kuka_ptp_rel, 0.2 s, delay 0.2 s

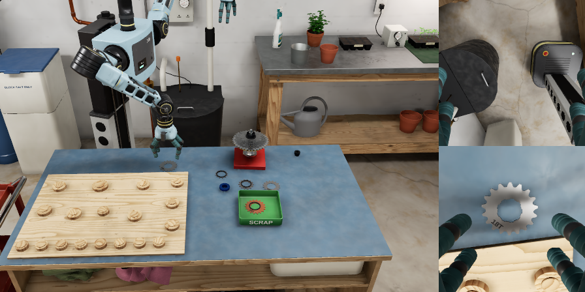R joints -25 122 -1 124 101 -51 26, 366 -349 72, -1 -1 -100, 98 19 -1, 70, tips 19 -43 131, 19 43 131, -19 43 131, -19 -43 131. L joints 5 134 7 92 134 -98 96, 383 422 398, 0 0 -100, 0 -100 0, 112, tips 19 66 131, 19 -66 131, -19 -66 131, -19 66 131. Torso joints 755. Base. Camera 969 -1554 1031, -25 78 -57, 95 30 0

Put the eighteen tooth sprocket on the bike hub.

R: PTP_REL {A1 -0.71, A2 -0.14, A3 0.26, A4 -0.11, A5 -0.61, A6 0.26, A7 0.69}
R: GRIP(70.8)
